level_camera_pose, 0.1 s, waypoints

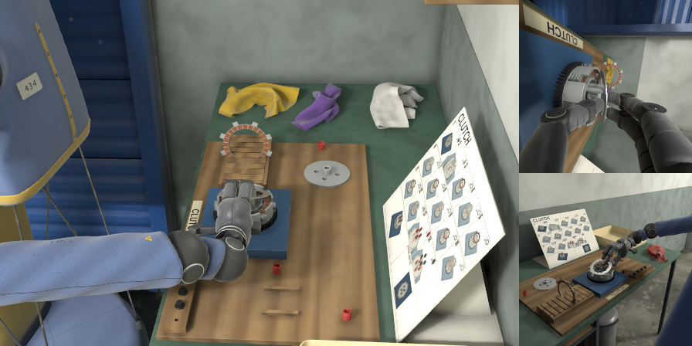R -62 887 1234, 7 21 98, 1 -98 21, 2, tips 0 -14 176, 15 10 177, -15 10 177. Base. Camera 1805, -2 56 83, 100 3 0
R484722559507521598501402521002t500500500i500500500m500500500 B500500500

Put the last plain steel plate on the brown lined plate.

R485721558507524597502403524006t500499500i500503500m500503500
